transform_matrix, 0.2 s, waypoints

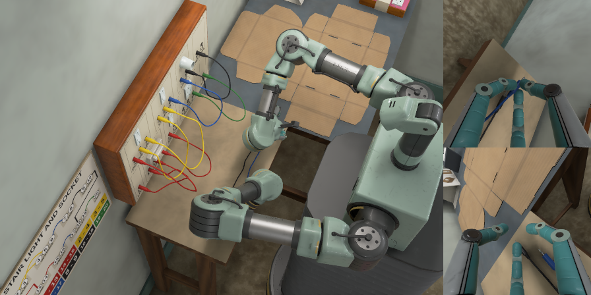R 412 -226 47, 0 -72 -70, -1 70 -72, 36, tips 0 -26 147, 22 13 146, -22 13 146. L 432 212 44, 42 57 -71, 14 73 67, 8, tips 0 14 147, 10 -3 144, -11 -3 144. Base. Camera 155 766 1660, 20 -45 -87, -91 -41 0
right matrix: -1.000 -0.006 0.005 0.412 -0.008 0.698 -0.716 -0.226 0.001 -0.716 -0.698 0.047; gripper: 0.036; thumb: 0.000 -0.026 0.147; index: 0.022 0.013 0.146; middle: -0.022 0.013 0.146
left matrix: -0.896 0.136 0.423 0.432 0.379 0.732 0.566 0.212 -0.232 0.667 -0.708 0.044; gripper: 0.008; thumb: 0.000 0.014 0.147; index: 0.010 -0.003 0.144; middle: -0.011 -0.003 0.144
base: 0.000 0.000 0.000

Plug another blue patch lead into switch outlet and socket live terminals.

right matrix: -1.000 -0.004 0.006 0.411 -0.007 0.696 -0.718 -0.195 -0.001 -0.718 -0.696 0.045; thumb: 0.000 -0.026 0.146
left matrix: -0.797 0.199 0.570 0.438 0.511 0.726 0.460 0.202 -0.323 0.658 -0.680 0.051; gripper: 0.000; thumb: 0.000 0.013 0.147; index: 0.001 -0.002 0.139; middle: 0.000 -0.002 0.139
